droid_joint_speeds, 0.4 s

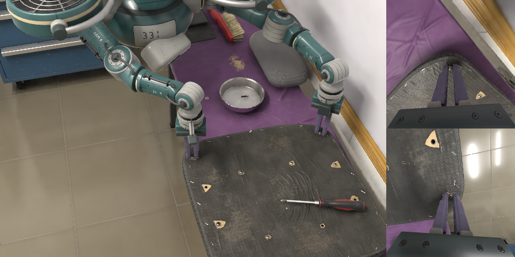R joints 77 -15 -67 35 61 -92 -117, 419 37 83, 4 3 -100, -28 -96 -3, 10. L joints 81 45 -77 31 -100 85 124, 424 436 83, 5 3 -100, 66 75 5, 10. Torso joints 412. Camera 1253 -187 1170, -64 17 -75, 25 97 1

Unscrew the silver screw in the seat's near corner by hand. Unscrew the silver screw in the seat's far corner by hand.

[0.06, 0.03, -0.18, 0.00, 0.19, 0.06, -1.05, 0.69, -0.03, 0.05, 0.04, 0.12, -0.01, -0.01, 1.14, 0.69, 0.000]
